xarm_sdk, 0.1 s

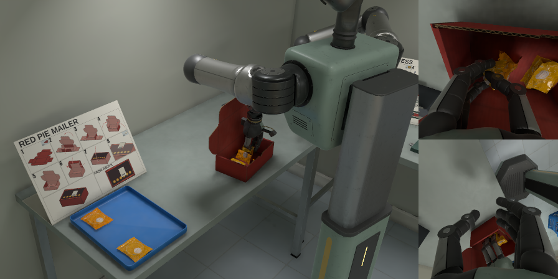R 419 -257 133, -13 10 -99, -97 21 15, 30, tips 0 -25 145, 23 23 147, 0 23 146, -23 23 147. L 455 -56 49, 17 -11 -98, -34 92 -17, 0, tips 0 3 143, 23 3 145, 0 -15 148, -23 0 145. Base. Camera -718 1028 1051, 69 -51 -52, -58 -81 2
right.set_servo_cartesian([418.8, -257.1, 133.4, 171.3, 4.1, -102.9])
right.set_gripper_position(203)
right.move_thumb(0.0, -25.1, 145.0)
right.move_index(23.0, 23.1, 146.7)
right.move_middle(0.0, 22.7, 146.5)
right.move_ring(-23.0, 22.9, 146.9)
left.set_servo_cartesian([455.3, -55.5, 49.3, -170.2, 6.9, -158.4])
left.set_gripper_position(3)
left.move_thumb(0.0, 2.7, 142.8)
left.move_index(23.0, 3.0, 144.7)
left.move_middle(0.0, -15.5, 147.8)
left.move_ring(-23.0, -0.5, 145.0)
base.move(0.0, 0.0, 0.0)

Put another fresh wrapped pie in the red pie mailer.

right.set_servo_cartesian([418.7, -257.0, 133.6, 171.3, 4.0, -102.9])
right.move_thumb(0.0, -25.7, 145.2)
right.move_middle(0.0, 22.9, 146.8)
right.move_ring(-23.0, 22.4, 146.5)
left.set_servo_cartesian([455.3, -55.0, 45.0, -170.1, 6.9, -158.4])
left.set_gripper_position(0)
left.move_thumb(0.0, -3.5, 139.7)
left.move_index(23.0, 4.0, 144.2)
left.move_middle(0.0, -6.6, 144.6)
left.move_ring(-23.0, 0.8, 144.4)
base.move(0.1, 0.0, 0.0)
